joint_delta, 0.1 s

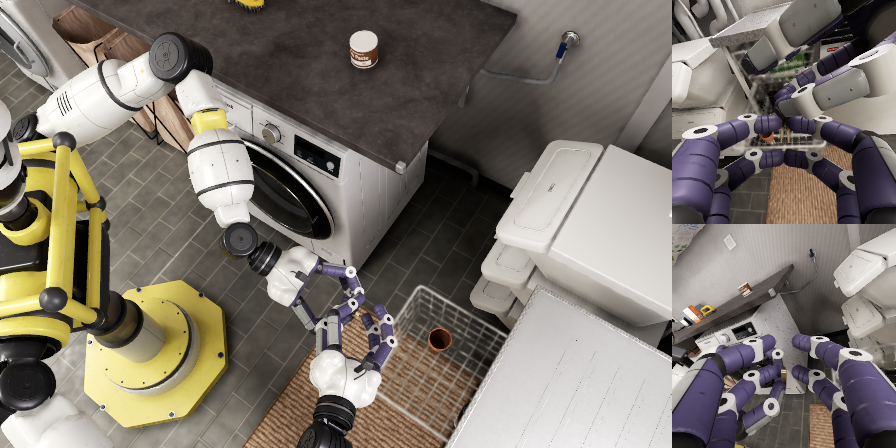R joints 49 53 -22 100 112 -61 78, 812 -318 438, 40 87 -28, 75 -49 -45, 26, tips 29 -26 235, 29 26 235, -29 26 235, -29 -26 234. L joints 119 0 -114 98 -138 45 -6, 789 -287 356, 69 -53 -50, -68 -71 -19, 7, tips 29 17 211, 29 -15 211, -29 -11 209, -29 11 210. Torso joints 329. Camera 768 -734 1644, 2 48 -88, 98 -19 -8

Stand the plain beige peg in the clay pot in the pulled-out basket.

R499501500501499502501491t500505500i500495500m500495500r500505500 L500500500500500500500493t500497498i500505498m500503499r500497499
